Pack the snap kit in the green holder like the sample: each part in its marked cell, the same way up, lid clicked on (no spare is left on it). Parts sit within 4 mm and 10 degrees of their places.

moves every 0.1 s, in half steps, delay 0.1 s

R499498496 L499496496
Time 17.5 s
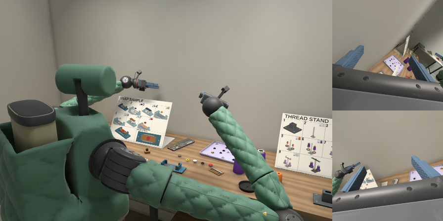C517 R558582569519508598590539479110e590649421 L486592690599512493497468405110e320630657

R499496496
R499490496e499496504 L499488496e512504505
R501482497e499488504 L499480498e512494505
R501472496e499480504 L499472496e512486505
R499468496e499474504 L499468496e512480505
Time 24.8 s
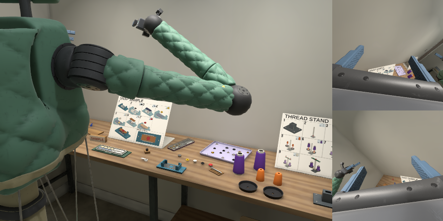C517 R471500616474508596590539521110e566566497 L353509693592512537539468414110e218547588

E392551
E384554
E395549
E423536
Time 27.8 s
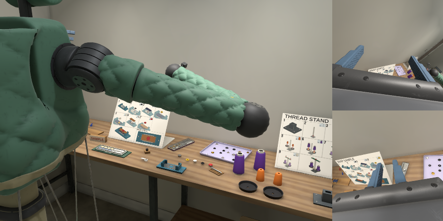C517 R518581613515553583594518472025e568573456 L352509693592512537539467414110e218547589

R553600492480516498500
R553596492481516500500
R553596492481514500500
R554596494481514500500
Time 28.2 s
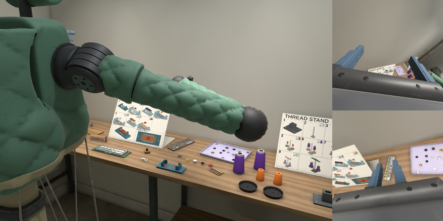C517 R529602612525565572591511459025e567576456 L352509693592512537539467414110e218547589

R552598493482514501500
R552598493482514501500
R550596494484512500500
R550598494485512502500
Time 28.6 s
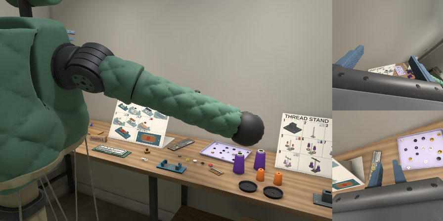C517 R540624611531574560586506449025e565581458 L352509693592512537539467414110e218547589

R549594492486510504500e483538519
R544590492488510503500
R537576492491508501500
R529552494496504500500
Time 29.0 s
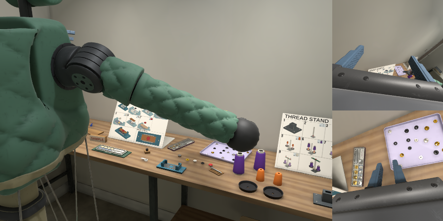C517 R550645610534580549582501442025e562588460 L352509693592512537539467414110e218547589

R520538495
R511520496
hold
hold
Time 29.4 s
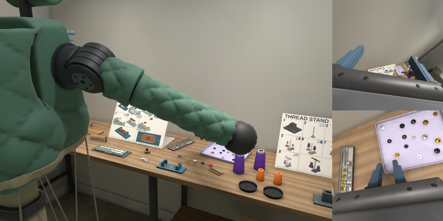C517 R555654609534581547581500441025e561590461 L352509693592512537539468414110e218547588

hold
hold
R501496497
R501494497
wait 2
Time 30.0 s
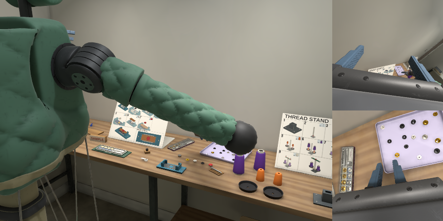C517 R555654609534581547581500441025e561590461 L352509693592512537539467414110e218547589

hold
R515510503500502500500
R533522508498504501500
R548538514498508501500
R553548515498510501500
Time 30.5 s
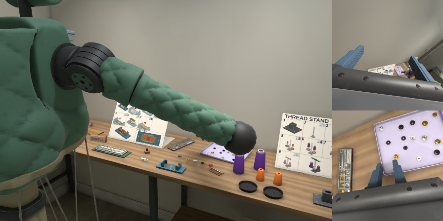C517 R558656611535582546580500440025e561591462 L352509693592512537539467414110e218547589

R548552514500508500500
R537546511500506500500
R522536501
R509528499
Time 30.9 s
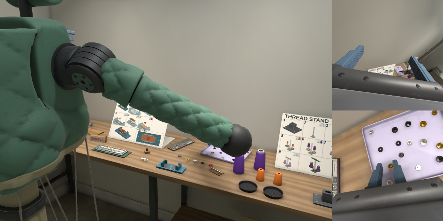C517 R568667614537582543576500435025e559595466 L353509693592512537539467414110e218547589

R502516496
hold
R501498497
hold
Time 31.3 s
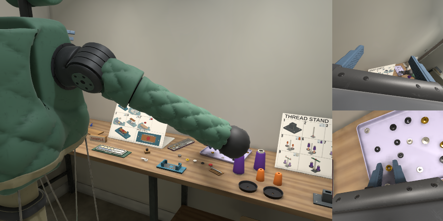C517 R569671614537582543576500435025e558596467 L352509693592512537539468414110e218547588

R500500500
R500510500
R501520497
R501522497
R500516500
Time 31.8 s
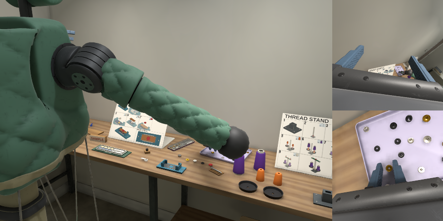C517 R569673614537582543576500435025e557597468 L352509693592512537539467414110e218547588

R500508500
hold
hold
R501498497500500500475
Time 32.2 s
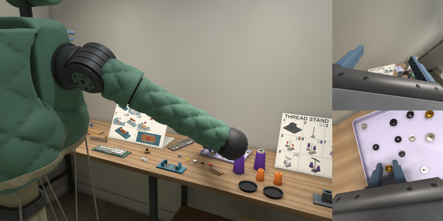C517 R569676615537582543576500435025e556599468 L352509693592512537539467414110e218547588

hold
hold
hold
R501496497
R501488497
